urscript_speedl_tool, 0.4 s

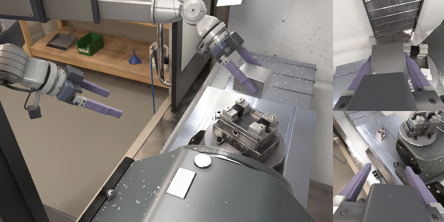R -137 461 611, 69 64 34, 44 0 -90, 80. L 230 445 674, 67 57 -47, -57 0 -82, 63. Camera 735, 0 62 78, 100 0 0

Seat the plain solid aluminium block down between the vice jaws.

speedl(in_tool([0.000, 0.000, 0.000, 0.00, 0.00, 0.00]), a=5) # right
rq_move(0) # right
speedl(in_tool([0.039, 0.159, 0.056, -0.40, 0.00, 0.27]), a=5) # left
rq_move(85) # left
